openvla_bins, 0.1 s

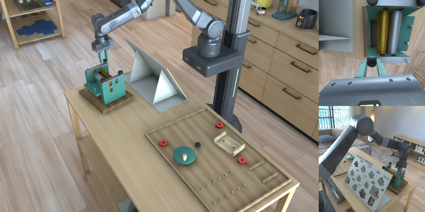R -309 -259 1739, -1 78 63, -68 45 -57, 27. Base. Camera 1073, 0 -78 -63

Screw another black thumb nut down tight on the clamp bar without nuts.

128 128 128 128 163 156 29 128 128 128
